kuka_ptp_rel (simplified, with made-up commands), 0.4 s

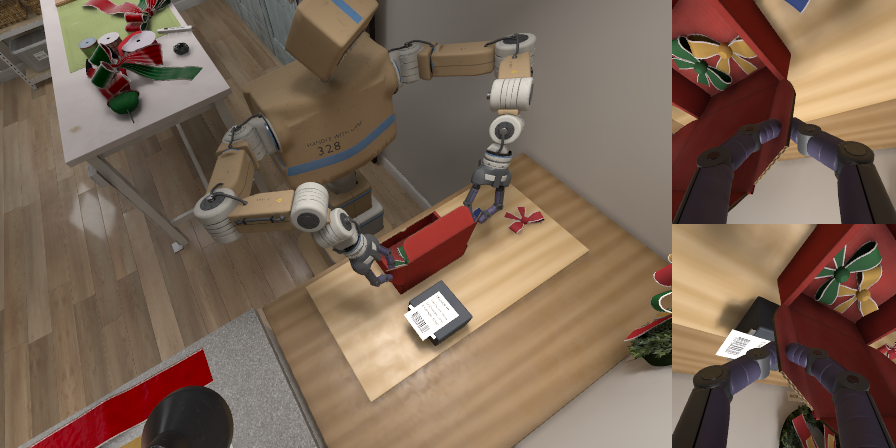R joints 109 31 -89 90 -70 8 33, 510 -134 1050, 33 38 -86, -56 82 15, 0, tips 0 -8 146, 0 8 146. L joints 110 33 -91 91 -68 10 32, 513 151 1051, 33 -39 -86, 55 82 -15, 0, tips 0 7 146, 0 -9 146. Torso joints 481. Base. Camera 761 -332 1827, -49 18 -85, 51 85 -12

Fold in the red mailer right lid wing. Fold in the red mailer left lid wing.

R: PTP_REL {A1 -0.78, A2 -0.49, A3 2.19, A4 3.56, A5 -1.91, A6 -2.90, A7 19.41}
R: GRIP(0.3)
L: PTP_REL {A1 -1.18, A2 -0.56, A3 3.20, A4 3.02, A5 -2.81, A6 -2.75, A7 18.52}
